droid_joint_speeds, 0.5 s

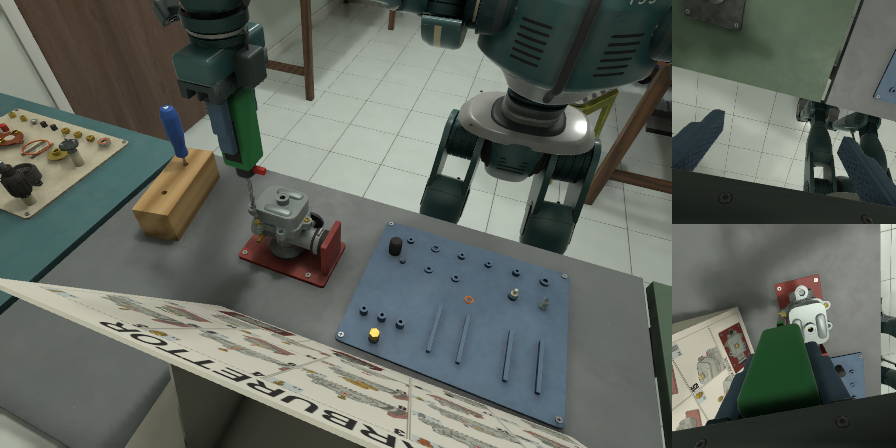R joints 110 57 -93 77 -82 106 -68, 500 -393 266, 0 0 -100, -100 1 0, 42. L joints 140 77 -108 114 -67 114 -140, 331 366 307, 0 0 -100, 0 -100 0, 110. Torso joints 356. Base. Camera 861 -113 563, -63 -25 -73, -37 93 0

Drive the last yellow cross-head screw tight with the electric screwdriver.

[-0.02, 0.01, 0.00, 0.03, -0.01, -0.03, 0.01, 0.71, 0.00, 0.00, 0.00, 0.00, 0.00, 0.00, 0.00, 0.00, 0.000, 0.000, 0.000, 0.000]
